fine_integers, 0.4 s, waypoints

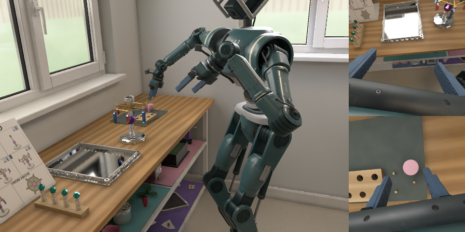R 330 -617 109, 28 -20 -94, -60 -80 -1, 60. L 388 194 356, 59 -43 -68, -76 -60 -27, 110. Base. Camera 792 1293 660, -29 -90 -33, -95 31 -3
32982,-61667,10899,28437,-9423,5124,6023,38761,19381,35585,24386,-13575,12031,11000,0,0,0

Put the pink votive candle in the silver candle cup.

33066,-62593,9156,28057,-10059,5109,6023,38777,19386,35580,24389,-13575,12030,11000,0,-3,0
